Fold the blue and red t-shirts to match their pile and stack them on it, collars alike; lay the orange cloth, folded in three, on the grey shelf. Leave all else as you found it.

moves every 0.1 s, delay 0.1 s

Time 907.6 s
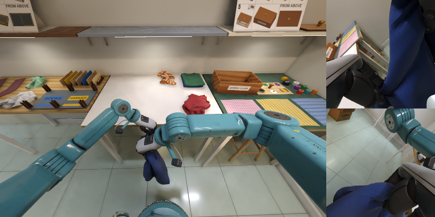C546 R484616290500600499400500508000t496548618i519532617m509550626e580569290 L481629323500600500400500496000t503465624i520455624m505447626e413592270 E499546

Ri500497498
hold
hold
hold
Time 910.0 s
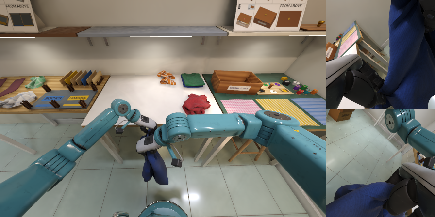C546 R484616290500600500400500508000t496548618i519533618m509550626e580569290 L481629323500600500400500496000t503465624i520455624m505447626e413592270 E499546

hold
hold
hold
R499495491 L502496493
R499495489 L502495491
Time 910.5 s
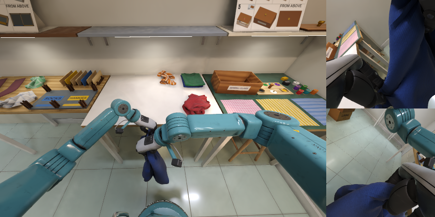C546 R484616290500600500400500508000t496548618i519533618m509550626e580569290 L481629323500600500400500496000t503465624i520455624m505447626e413592270 E499546

R499495490
R499495491
hold
hold
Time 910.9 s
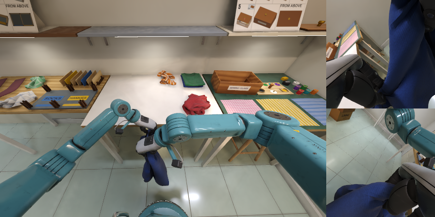C546 R484616289500600500400500508000t496548618i519533618m509550626e580569290 L481629322500600500400500495000t503465624i520455624m505447626e413592270 E499546

L502495492
R499495490 L502495491
R499494488 L502495489
hold
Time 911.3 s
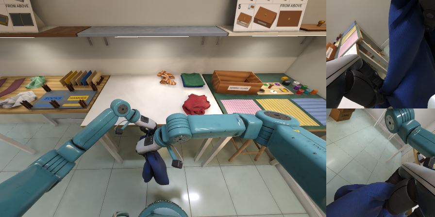C546 R484616289500600500400501508000t496548618i519533618m509550626e580569290 L481629322500600500400500495000t502464624i520455624m505447626e412592269 E499546

L502495491
Lm500512493
hold
R499495490
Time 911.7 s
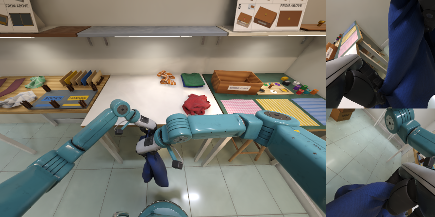C546 R484616288501600500400501508000t496548618i519533618m509550626e580569290 L481629322500600500400500495000t502464624i520455624m506448626e412592269 E499546

R499494488 L502495489
R499494487 L502494488
hold
hold
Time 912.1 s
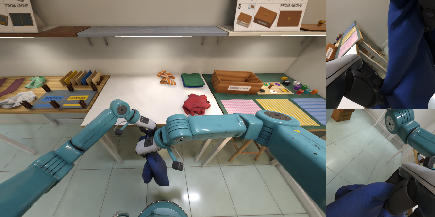C546 R484615287500600500400500508000t496548618i519533618m509550626e580569290 L481628321500600501400500495000t502464623i520455624m507448626e412593269 E499546

hold
hold
hold
hold
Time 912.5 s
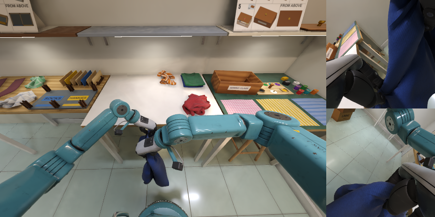C546 R484615287500600500400500508000t496548618i519533618m509550626e580569290 L481628321500600501400500495000t502464623i520455624m507448626e412593269 E499546

hold
hold
hold
hold
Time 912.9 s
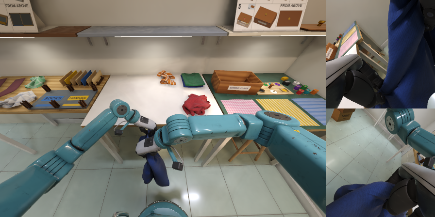C546 R484615287500600500400500508000t496548618i519533618m509550626e580569290 L481628321500600501400500495000t502464623i520455624m507448626e412593269 E499546

hold
hold
hold
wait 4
R498492491 L503494490
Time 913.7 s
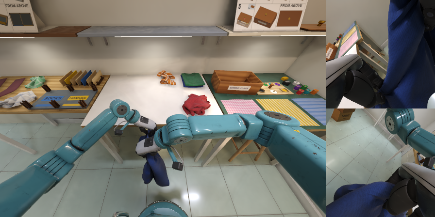C546 R484615287500600500400500508000t496548618i519532618m509550626e580569290 L481628321500600501400500495000t502464623i520455624m507448626e412593269 E499546

R498489493 L503493491
R498486495 L502491492
R498484496 L502490493
R498483497 L502490494
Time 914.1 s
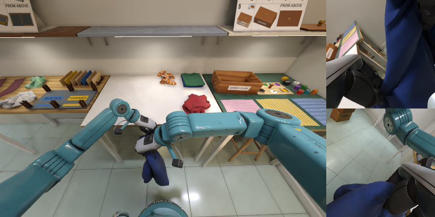C546 R484612289500600499400501508000t496548618i519532618m509550626e580567291 L481627322500600501400500495000t502464623i520455624m507448626e412592269 E499546

R498483497 L502490494
R499484499 L503489495
R499485501 L503489496
R499487500 L503490495
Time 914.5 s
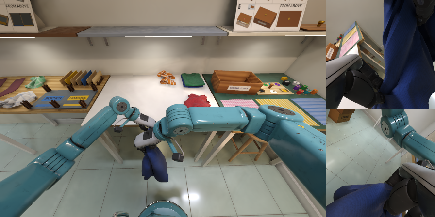C546 R484607291500600499400500508000t496548618i519532618m509550626e579564292 L481625323499600500400499496000t502463623i520456623m507447626e412591271 E499546

R499490497 L502491494
R498492496
hold
R499495494
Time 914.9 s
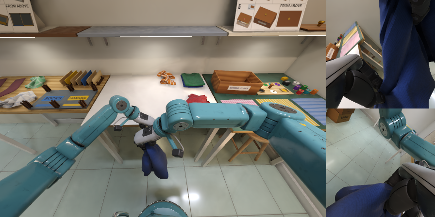C546 R483605292500600499400500508000t496548618i519532618m509550626e579563293 L481625323499600500400499496000t502463623i520456623m507447626e412591271 E499546

hold
hold
R499494496 L503492494
R499492497
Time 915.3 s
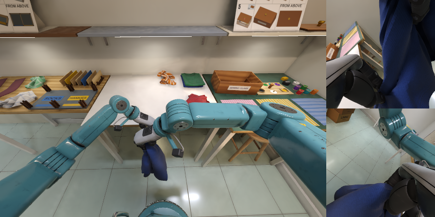C546 R483605292500600499400500508000t496548618i519532617m509550626e579563293 L481625323499600500400499496000t502463623i520456623m507447626e413591272 E499546

R499488499 L502490495
R498486501 L502489496
R498485502e498488504 L502488497
R498485502 L502488497
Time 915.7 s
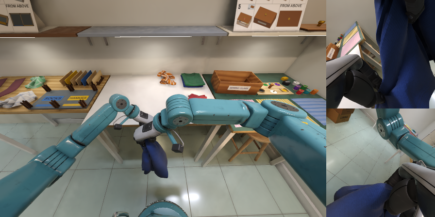C546 R483602295500600499400500508000t496548618i519532617m509550626e579560294 L481623324499600500400499496000t502463623i520456623m507447626e413590272 E499546

R498484503 L502488497
R498484503 L502488497
R498486501 L502488497
R498488499 L503489497
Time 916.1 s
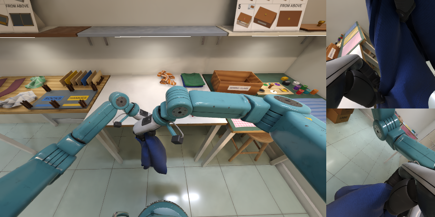C546 R483598298500600499400501508000t496548618i519532618m509550626e578557295 L480622326499600500400499496000t502463623i520457623m507447626e413589274 E499546

R499491497
R499493496
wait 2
R499493495 L502491494
R499492497 L502490495
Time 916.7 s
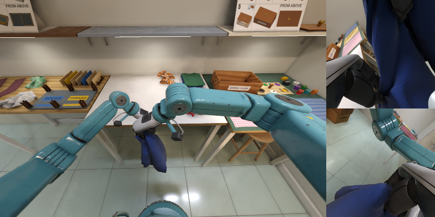C546 R483597299500600499400501508000t496548618i519532618m509550627e578557295 L481621326499600500400499496000t502463623i520457623m507447626e414589274 E499546

R498490499 L502490496
R498487501 L502489498
R498486503 L502488498
R498485505 L502487499
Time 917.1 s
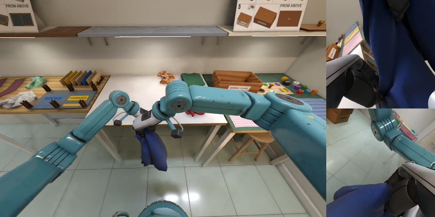C546 R483595301501600499400501508000t496548618i519532618m509550627e578555295 L481620327499600500400499496000t502463623i520457623m507447627e414588275 E499546

R498484505 L502487499
R498484505 L502487499
R498485504 L502487500
R498486503 L502487499
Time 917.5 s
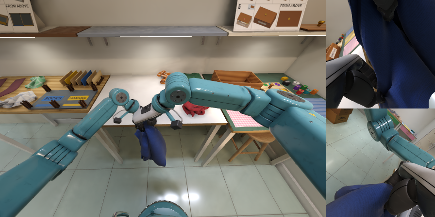C546 R483591305501600499400501508000t496549618i519533618m509550627e577553296 L480619328499600499400499496000t502463623i520457623m507447627e415587276 E499546

R498488500m496487493 L502488498
R498490498
hold
hold
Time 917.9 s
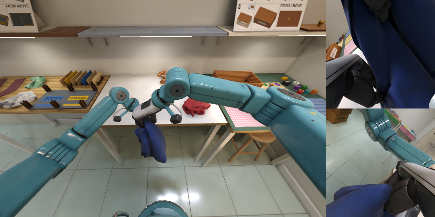C546 R482590307501600499400501508000t496549618i519533618m509550627e576552296 L480618329499600499400499496000t503463623i520457623m507446627e415587277 E499546

hold
R499491494 L503488494
R499489492 L503486493
hold
hold
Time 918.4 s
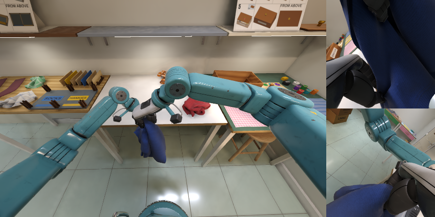C546 R482589306501600499400501508000t496549618i519533618m509550627e576552296 L480618329499600499400499496000t502463623i520457623m507446627e415587276 E499546

hold
R499490494 L502486493
R499490493
R499490493 L503486493
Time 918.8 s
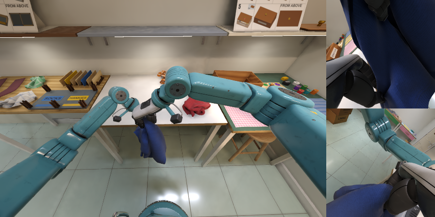C546 R483588306501600499400501508000t496549618i519533618m509550627e576552296 L480618328499600499400499496000t502463623i520457623m507446627e414587276 E499546

hold
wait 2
R498490493 L503485493
R498489492 L503484492
hold
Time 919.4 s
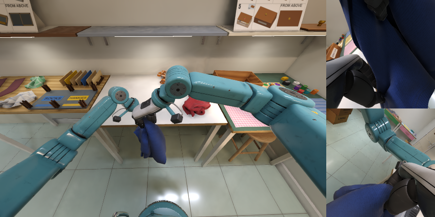C546 R483588305501600499400501508000t496549618i519533618m509550627e576551296 L480617328499600499400499496000t502463623i520457623m507446627e414587276 E499546

hold
hold
hold
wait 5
R499497493 L503491495
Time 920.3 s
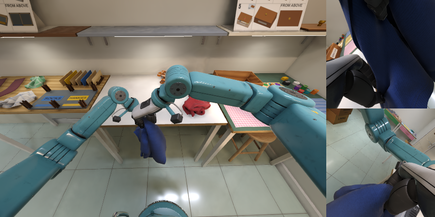C546 R483588305501600498400501508000t496549618i519533618m509550627e576551296 L480617328499600499400499496000t502463623i520457623m507446627e414587276 E499546

R499505493 L503496497
R499513492 L502502498
R499519492 L502507499
R499521490 L502509498
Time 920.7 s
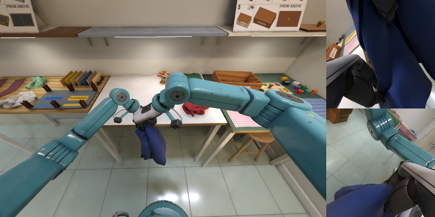C546 R483595305500600499400500508000t497549618i519533618m509550627e577556296 L481621329500600499400500496000t502462623i520457623m507446627e415588276 E499546

R500523487 L501510498
R500523485 L501511498
R500523485e503511496 L501511498
R500523486 L500511499
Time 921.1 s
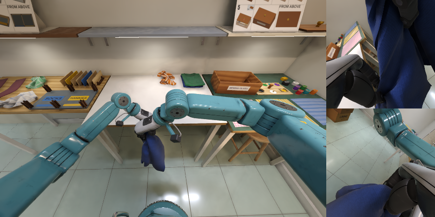C546 R483606300500600500400500507000t497549618i519533618m509550627e578562294 L481626329500600500400500496000t502462623i520458623m507446626e415590275 E499546

R500525487 L499511500
R500526488m496486492 L499511501
R500526490 L500511501
R500527491 L500510501
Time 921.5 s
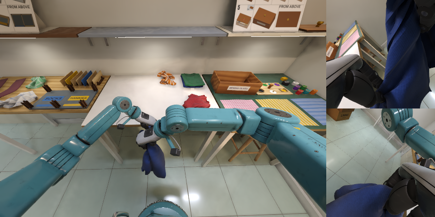C546 R483618296500600500400500507000t496549618i519533618m507551627e579569292 L481631329500600500400500496000t502462623i520457623m507446626e416591274 E499546

R500526492 L500510501
R500521494 L499507502
R500515495 L499504502
hold
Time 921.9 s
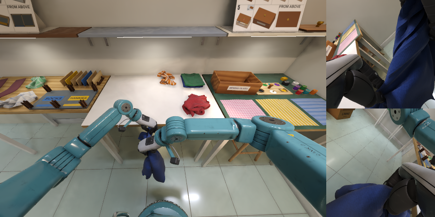C546 R483627294500600500400500507000t496549617i519533618m507551627e579574289 L481634328500600500400500496000t502462623i520457623m507446626e416592273 E499546

R499502497 L500500502
hold
hold
hold
hold
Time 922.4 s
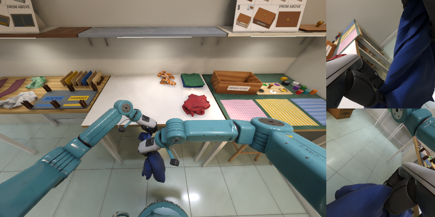C546 R483627294500600500400500507000t496549617i519533618m507551627e579574289 L481635328500600500400500496000t502461623i520457623m507446626e416592273 E499546

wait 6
R506499499500499501500 L502498502500499499500
R513498499500498501500 L504498502500497498500
R520497500500497502500 L506498502500495498500
R524497502499497503500 L508498502501494497500
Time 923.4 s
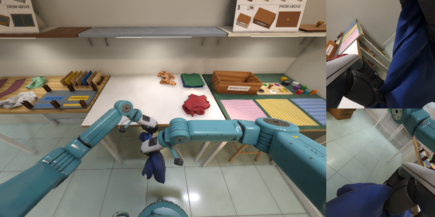C546 R488627295498600501400498505000t496549617i519533618m507551627e584573287 L483634329502600500400502492000t502461623i520457623m507446626e417593273 E499546

R526496504499497503500 L508498502501494497500
R527496505500496503500 L508497502501493497500
R527496505500496503500e526487492 L509497502500493497500
R527496506499496503500 L509498502500493497500
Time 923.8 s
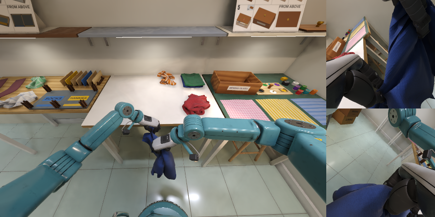C546 R499625297493600501400493500000t496549617i519533618m507551627e596569284 L487633329506600501402506483000t502461623i520457623m507446626e417595271 E499546

R526495507499496503500 L508498503501493497500
R526495508499497503500 L508497503501493497500
R526495510499497502500 L508497503501493497500
R525495512500496502500 L507498505501493497500
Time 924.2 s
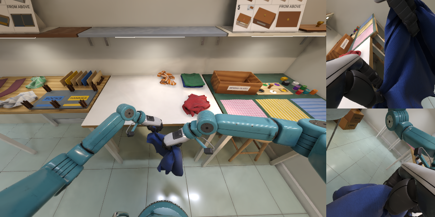C546 R510623301489599500401489496000t496549617i519533618m507551628e604565279 L491633329510599503404510473000t502461623i520457623m507446626e419597269 E499546

R523495514500496502500 L507498506501493498500
R523495516499497502500 L507497506501493498500
R522495517499497502500 L507497506501494498500
R521495518500497502500 L506498507501494497500
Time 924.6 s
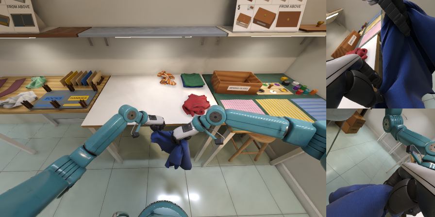C546 R519621308486599499401486491000t496550617i519533618m507552628e608564276 L494631331513599505408514464000t502461623i520457623m507445627e421598268 E499546

R520494519500497502500 L506498507501494497500
R519494519499497502500 L506498506501494498500
R516495516 L505498506501496499500
R511496511500498501500 L504498504501497499500
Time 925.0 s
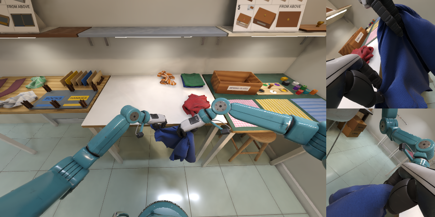C546 R525619315483598497402483487000t496550617i519533618m507552628e608564276 L497631334515599507411516457000t502461623i520457623m507445627e423599268 E499546

R507497506
L501499500500500499500
hold
hold
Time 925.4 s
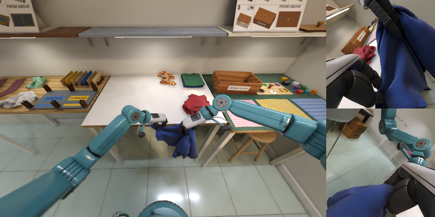C546 R526619317482598497403482485000t496550617i519533618m507552628e608564277 L498631334515599508412517455000t502461623i520457623m507445627e424599267 E499546

R505498499 L501499500
R506498498 L502499499
R506498498 L503498498
R506498498 L504498498
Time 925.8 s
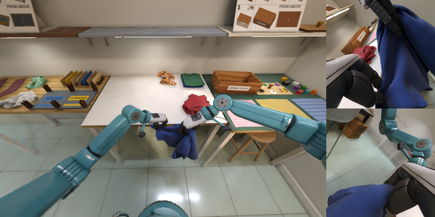C546 R527619316482598497403482485000t496550617i519533618m507553628e609564276 L498630334515599508412517455000t502461623i520456623m507445627e424599268 E499546

L503499498
hold
R504498499
hold
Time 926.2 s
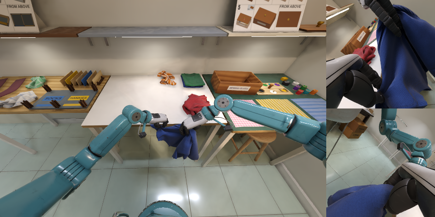C546 R527618316482598497403482485000t496550617i519533618m507553628e609564276 L499630334515599508412517455000t502462623i520456623m507445627e424599267 E499546

hold
R505498499 L502498499
R506498498 L503498498
R507498498 L504498497
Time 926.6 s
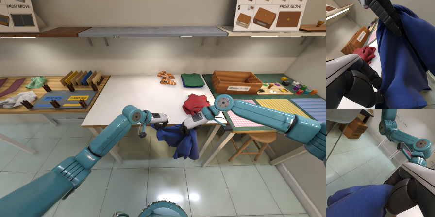C546 R528618316483598497403482485000t496550617i519533618m507553628e610564275 L499630334515599508412517455000t502462623i520456623m507445627e425599267 E499546

R507497498 L505498497
hold
hold
hold
